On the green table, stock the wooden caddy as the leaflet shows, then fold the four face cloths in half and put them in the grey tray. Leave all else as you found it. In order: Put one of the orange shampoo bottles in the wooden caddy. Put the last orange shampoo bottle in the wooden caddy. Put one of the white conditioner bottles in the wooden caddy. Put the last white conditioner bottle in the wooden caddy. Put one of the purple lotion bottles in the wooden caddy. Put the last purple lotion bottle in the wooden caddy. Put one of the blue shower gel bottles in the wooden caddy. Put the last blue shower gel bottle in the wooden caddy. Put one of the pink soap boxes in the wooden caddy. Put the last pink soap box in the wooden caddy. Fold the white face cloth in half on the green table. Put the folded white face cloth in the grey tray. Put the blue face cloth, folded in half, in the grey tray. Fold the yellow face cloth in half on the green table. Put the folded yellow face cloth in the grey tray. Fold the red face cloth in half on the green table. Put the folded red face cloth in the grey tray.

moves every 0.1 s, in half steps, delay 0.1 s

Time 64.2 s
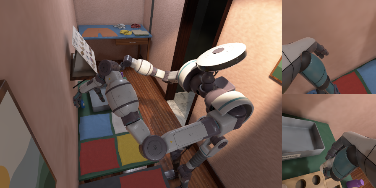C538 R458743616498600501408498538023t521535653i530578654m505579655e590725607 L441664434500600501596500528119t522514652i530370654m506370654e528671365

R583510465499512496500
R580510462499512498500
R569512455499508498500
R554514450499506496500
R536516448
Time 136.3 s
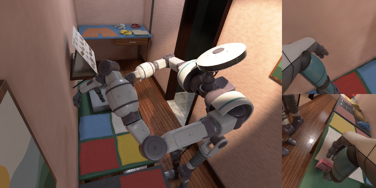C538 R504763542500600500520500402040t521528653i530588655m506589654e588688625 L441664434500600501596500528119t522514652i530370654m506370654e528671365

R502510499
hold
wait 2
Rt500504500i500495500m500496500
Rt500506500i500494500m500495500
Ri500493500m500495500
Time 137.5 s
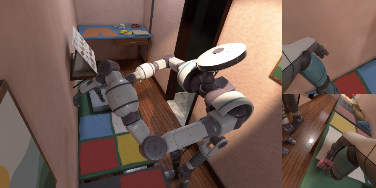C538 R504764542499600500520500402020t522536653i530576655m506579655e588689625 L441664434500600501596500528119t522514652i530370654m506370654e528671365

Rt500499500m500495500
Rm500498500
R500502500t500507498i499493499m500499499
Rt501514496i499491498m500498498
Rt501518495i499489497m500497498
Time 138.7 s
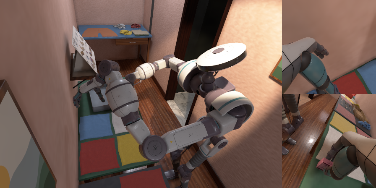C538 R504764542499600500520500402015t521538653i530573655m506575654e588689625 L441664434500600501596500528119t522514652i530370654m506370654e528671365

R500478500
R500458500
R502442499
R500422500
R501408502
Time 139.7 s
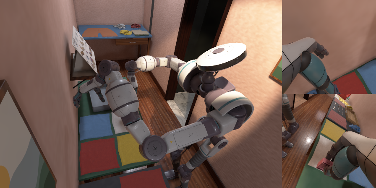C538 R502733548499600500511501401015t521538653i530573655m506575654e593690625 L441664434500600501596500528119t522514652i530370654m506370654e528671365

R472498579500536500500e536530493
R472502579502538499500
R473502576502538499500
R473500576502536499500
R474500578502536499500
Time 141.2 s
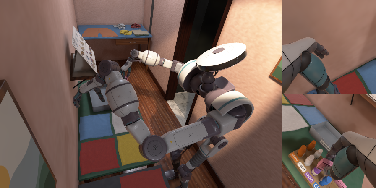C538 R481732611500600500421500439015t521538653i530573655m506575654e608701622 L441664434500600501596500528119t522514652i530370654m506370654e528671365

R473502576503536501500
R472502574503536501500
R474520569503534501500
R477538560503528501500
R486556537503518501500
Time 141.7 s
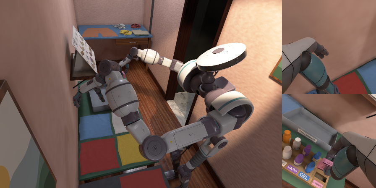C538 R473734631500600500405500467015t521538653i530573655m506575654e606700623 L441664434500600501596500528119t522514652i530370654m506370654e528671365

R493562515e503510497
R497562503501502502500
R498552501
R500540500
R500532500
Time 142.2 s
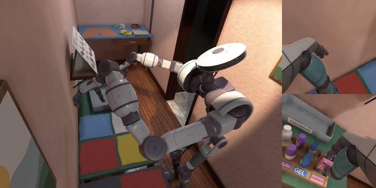C538 R471750636500600500403500475015t521538653i530573655m506575654e606703622 L441664434500600501596500528119t522514652i530370654m506370654e528671365

R500522500
R500512500
R500504500
hold
hold
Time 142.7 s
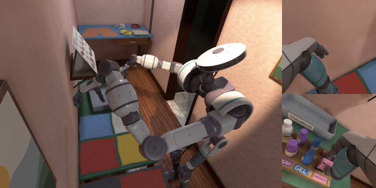C538 R471754636499600500403499475015t521538653i530573655m506575654e606704621 L441664434500600501596500528119t522514652i530370654m506370654e528671365

hold
R500502500
R499504498500502500500
R499508498t503516496m499496499
R501512497500504500500
R501516497
R499518498
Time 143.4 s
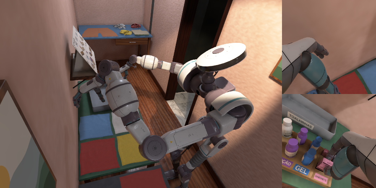C538 R471756636499600500403499477015t521538653i530573655m505575654e606705621 L441664434500600501596500528119t522514652i530370654m506370654e528671365

R500524500
R500532500
R498532501
R498526501
R501522502
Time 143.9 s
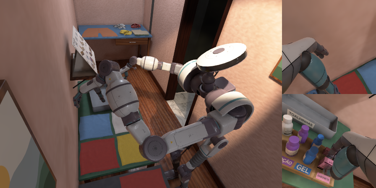C538 R471759635499600500403499478015t522537654i530572654m505574654e606706620 L441664434500600501596500528119t522514652i530370654m506370654e528671365

R501516502
R500510500
hold
hold
R500504500
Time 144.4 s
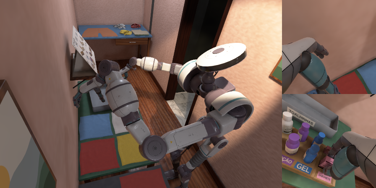C538 R471762636499600500403499478015t522538654i530572654m505574654e606707620 L441664434500600501596500528119t522514652i530370654m506370654e528671365

R500500500501500497500
R500500500502500495500
R500498500502500493500
hold
R500500500501500497500
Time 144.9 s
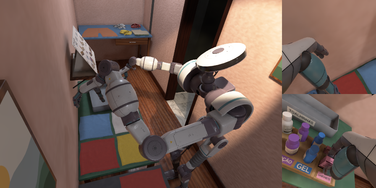C538 R471761636502600501403502478015t522538654i530572655m505574654e605705621 L441664434500600501596500528119t522514652i530370654m506370654e528671365

hold
Rt501516495i500490497m501497499
hold
R500502500
R500504500
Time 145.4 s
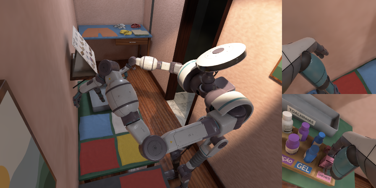C538 R471761636503600501403503478015t522539653i530573655m506575655e605705621 L441664434500600501596500528119t522514652i530370654m506370654e528671365

R500506500
R500508500
R500508500
R500508500
hold
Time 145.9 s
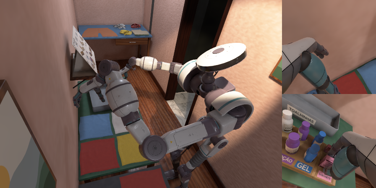C538 R471762636503600501403503478015t522539653i530573655m506575655e605705621 L441664434500600501596500528119t522514652i530370654m506370654e528671365

hold
R497502499
R497500499499498498500
R497500499499496498500e493488505
R497502499499494498500
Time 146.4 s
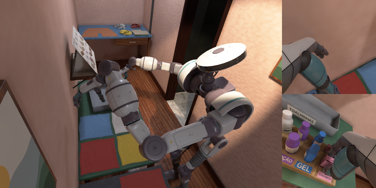C538 R471762636503600501403503477015t522538653i530573655m506575655e605705621 L441664434500600501596500528119t522514652i530370654m506370654e528671365

R500504500497494499500
R500506500495498498500
hold
R497504499t500515496m500496498
hold
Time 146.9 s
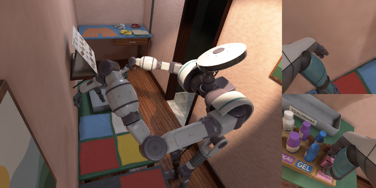C538 R471763636503600499403503475015t522538653i530573655m506575655e604705621 L441664434500600501596500528119t522514652i530370654m506370654e528671365

hold
Rt500508498i500495499m500498499
Rt500501500i500501500m500501500
Rt500499500
hold
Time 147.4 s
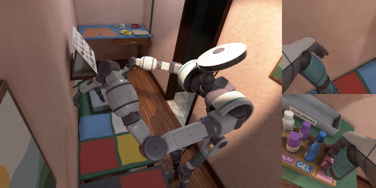C538 R471763636503600499403503475017t522536654i530573655m506574654e604705621 L441664434500600501596500528119t522514652i530370654m506370654e528671365

Rt500500499i500502500m500502500
Rm500503500
Rt500497500i500507500m500508501
Rt500494500i500512500m500512501
Rt500494500i500512500m500514501
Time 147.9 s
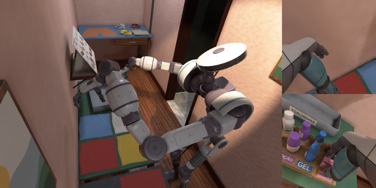C538 R471763636503600499403503475022t522534653i530577655m506575653e604705621 L441664434500600501596500528119t522514652i530370654m506370654e528671365

R496504500t500498500i499509500m500513502
Rt500502500i499506500m500511502
Rt500503500
hold
Ri500502501
Ri500501501
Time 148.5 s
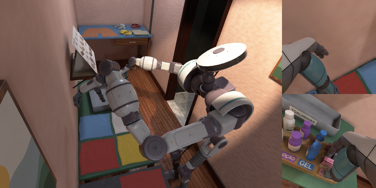C538 R472763636503600499403503475032t522532653i529586654m506584654e604705621 L441664434500600501596500528119t522514652i530370654m506370654e528671365

Ri501500501
Rm500507502
Ri501499501 L499506503t500497501i500503501m500503500
R495500498 L505512507t500494501i500507501m500507500e504496492
R495496498i500499500 L514522514t500491501i500509501m500510500e506490481
R497488497i500499500 L525534521t500490500i500509500m500511500e510482471
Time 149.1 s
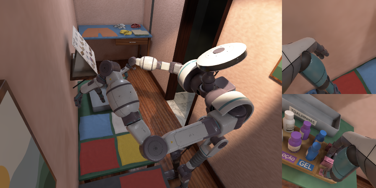C538 R471763636503600499403503475032t522532653i530585655m506585655e604705621 L442665435500600501596500528112t522509653i530377655m506375654e528671365

R497478499i500498499m500504501 L536550527500502500500t500490500i500509500m500510500e514478463
R497468499 L544554533t499490500i500510500m500510500e513484467
R500464500m500500501 L547564536499502498500t499489500i500510500m500510500e509514484
R500460500m500496499 L549566540499504498500t500489500i500510500m500511500e506536498
R498456501m500495498 L547564540t500489500i500511500m500511500e505542502
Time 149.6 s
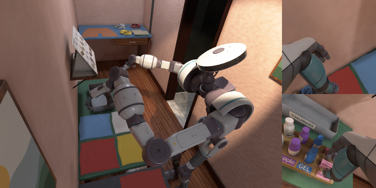C538 R471754635504600499403503475032t522532653i530583654m506588656e604702622 L454682445499600500597501526075t521490653i530394655m506394654e531671358

R498452501 L546566538502502499500t500490500i500511500m500511500e506542504
R500450500m500498499 L548564538502502499500t500491500i500505500m500505500e504522499
R500450500m500499500 L548562538t500498500i500504500m500505500e502502495
R499452503 L548564538499502498500t500498500i500504500e501514502
R496452506500498500500 L549564539499504498500t500501500i500502500m500501500e502532510
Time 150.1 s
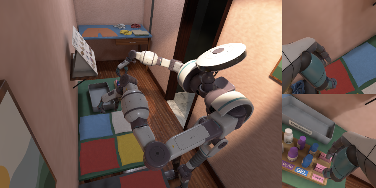C538 R471741636503600499403503475031t522532653i530583654m506584654e603698624 L467699455499600500597501524054t521480653i530405655m506405654e532677358

R493456511 L549566539t500494499i500504499m500502499e503540514
R490456514501498502500 L546562538500502500500t500499500i500501500m500501500e502538516
R490458519 L549564539t500499500i500501500e499518513
R489462521501498502500 L549566539500502500500i500499500e495494508
R487462522501498504500 L547562540500504500500e490472508
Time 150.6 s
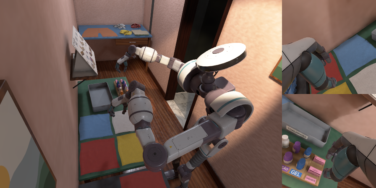C538 R469730639502600499404502473030t522532653i530583654m506584654e600695625 L479715465499600500597501522050t521478653i530408655m506407654e533684361

R490472519 L549564539e490490514
R491478516501500502500 L545558535501502497500e495518521
R492482514 L540554532e499532522
R495486508501498502500 L531540525
R498490505 L519526516500502500500
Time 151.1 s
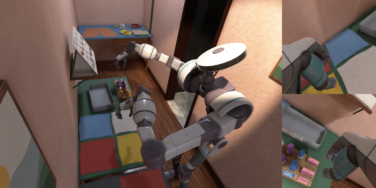C538 R466723644500600500404500472030t522532653i530583654m506584654e596691625 L491732475499600500598501520050t521478653i530407654m506407654e531686366

R499496503 L511516507
L505506502
hold
R500500500
hold
R499500498
R500504487
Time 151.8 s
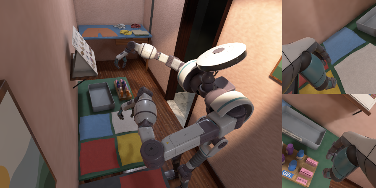C538 R466722644500600500404500472030t522532653i530583654m506584654e596691625 L492734476499600500598501520050t521478653i530407654m506407654e531687367

R496512465500500496500e499510496
R493522441502500493500e493518494
R488530417502498493500e493522492
R488534393501498491500e490528489
R491534371503498490500e487530488
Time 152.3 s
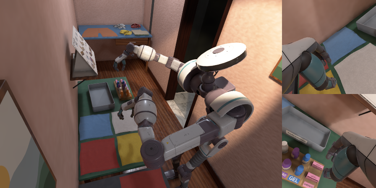C538 R465727632504600501404504471030t522532653i530583654m506584654e595694624 L492734476500600500598501520050t521478653i530407654m506407654e531687367

R494536353504496492500e484532487
R500534338502496495500e483538483
R504530326500496496500e480540480
R512522319499496498500e475540477
R520514318501496502500e476540477
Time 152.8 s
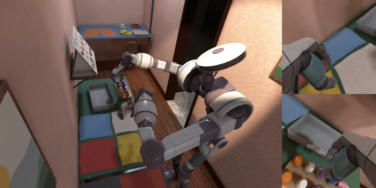C538 R464736587511599505406512469030t522532653i530583654m506584654e589705619 L492734476499600500598501520050t521478653i530407654m506407654e531687367

R528508321500496504500e476542475
R534500332496496508500e476538475
R537494346495496508500e476534477
R539488364492496507500e477530479
R537486386492496507500
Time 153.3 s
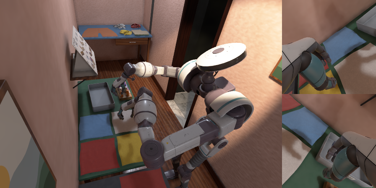C538 R471737545506600505406507466030t522532653i530583654m506584654e583712614 L492734476500600500598500520050t521478653i530407654m506407654e531688367

R533488411494498507500
R526490437493498505500
R516492462
R507498485
hold
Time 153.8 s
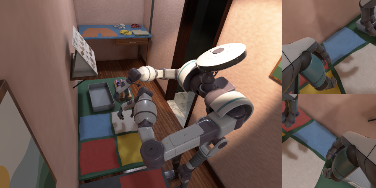C538 R479734523500600500407500464030t522532653i530583654m506584654e579717610 L492734476499600500598501520050t521478653i530407654m506407654e531688367

hold
hold
hold
E486496
E459488
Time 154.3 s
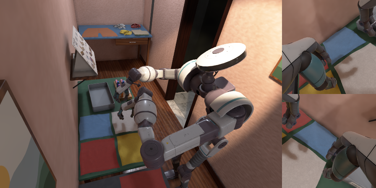C538 R479734523500600500407500464030t522532653i530583654m506584654e579717610 L492734476499600500598501520050t521478653i530407654m506407654e531688367

E424478
E395469
E379465
E382465
E401471
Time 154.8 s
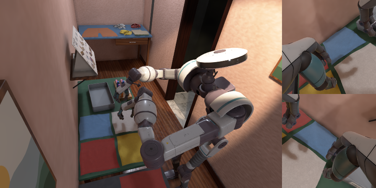C538 R479734523501600500407500464030t522532653i530583654m506584654e579717610 L492734476499600500598501520050t521478653i530407654m506407654e531688367

E435481
hold
hold
hold
hold
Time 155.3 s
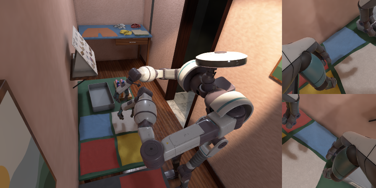C538 R479734523501600500407500464030t522532653i530583654m506584654e579717610 L492734476499600500598501520050t521478653i530407654m506407654e531688367

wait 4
R501500498 L499500497 B500499500
R500500496 L500500496
R500500496 L500500496 B499498500
R500500496 L500500496 B499497500
R501500494 L501500494 B499496500
R500500491 L500500491 B499495500
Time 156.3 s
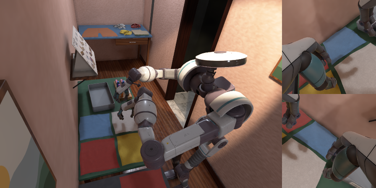C538 R479734523500600500407500464030t522532653i530583654m506584654e578717611 L492734476499600500598501520050t521478653i530407654m506407654e531688367

R499500488 L498500490 B498495500
R499500488 L499500488 B498495500
R500500487 L502500487 B498494500
R501500485 L501500485 B498493500
R500500487 L498500486 B498492500
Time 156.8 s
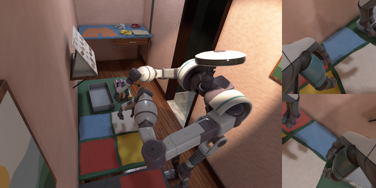C538 R479734522500600500407500464030t522532653i530583654m506584654e576717613 L493734476499600500598501519050t521478653i530407654m506407654e532688367

R500500487 L499502484e505492485 B498492500
R499500484 L500502482 B498491500
R501500480 L501500480 B498490500
R500500478 L501500480 B497490500
R500502478 L499500479 B497490500
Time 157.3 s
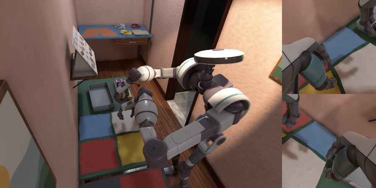C538 R479734523500600500407500464030t522532653i530583654m506584654e571719616 L492734476499600500598501520050t521478653i530407654m506407654e535687367

R500500478 L500500478 B497489500
R501500476 L501500476 B497488500
R501500476 L501500476 B496488500
R501500476 L499500475 B496488500
R500498473 L500500473e512490475 B496487500
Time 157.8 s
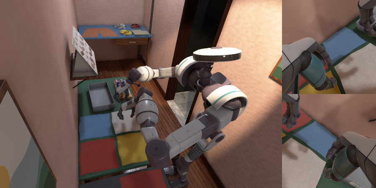C538 R479734523501600500407501464030t522532653i530583654m506584654e568721618 L492734476499600500598501520050t521478653i530407654m506407654e537687367

R501500471 L500500473 B497486501
R500500473 L500500473 B496486501
R498500472 L499502470 B496486500
R499500470 L501500471 B496485500
R502500470 L502498470 B496485500
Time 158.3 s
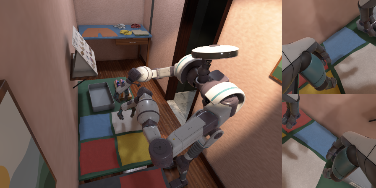C538 R479734523501600500407500464030t522532653i530583654m506584654e561725621 L492734476499600500598501520050t521478653i530407654m506407654e542685368

R500500469 L500500469 B496485500
R500500469 L498500468 B496485500
R501500467 L498500468e518490473 B495484500
R501500467 L501500467e519488471 B495484500
R501498467 L503500468 B495483500
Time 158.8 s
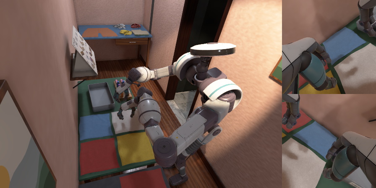C538 R479734523501600500407501464030t522532653i530583654m506584654e556729623 L492734476499600500598501520050t521478653i530407654m506407654e546684369

R501500467 L501500467 B496483500
R499500466 L499500466 B496483500
R499502466 L497500465 B495484500
R499500466 L499502466 B495484500
R502500465 L502500465 B495483500
